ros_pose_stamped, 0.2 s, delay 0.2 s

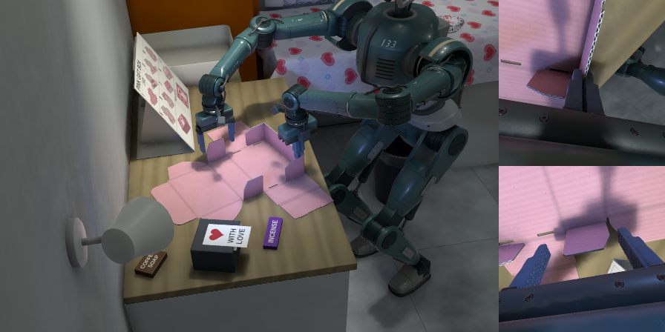R 616 -149 64, 1 -1 -100, 100 2 1, 95. L 438 51 62, -5 -2 -100, -100 -1 5, 2. Base. Camera 1228 1227 1102, -37 -71 -60, -86 51 -7
right_pose: {position: {x: 0.6163, y: -0.1492, z: 0.0641}, orientation: {x: 0.700, y: 0.714, z: -0.001, w: 0.007}}
right_gripper: {position: 0.0947}
left_pose: {position: {x: 0.4383, y: 0.0505, z: 0.0617}, orientation: {x: 0.710, y: -0.704, z: -0.012, w: 0.025}}
left_gripper: {position: 0.0024}
base: {forward: 0.0000, left: 0.0000, turn_left: 0.000}

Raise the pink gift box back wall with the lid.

right_pose: {position: {x: 0.5956, y: -0.1493, z: 0.0537}, orientation: {x: 0.699, y: 0.715, z: -0.006, w: 0.003}}
left_pose: {position: {x: 0.4346, y: 0.0519, z: 0.0457}, orientation: {x: 0.707, y: -0.706, z: -0.022, w: 0.035}}
left_gripper: {position: 0.0000}
base: {forward: -0.0001, left: 0.0001, turn_left: 0.000}
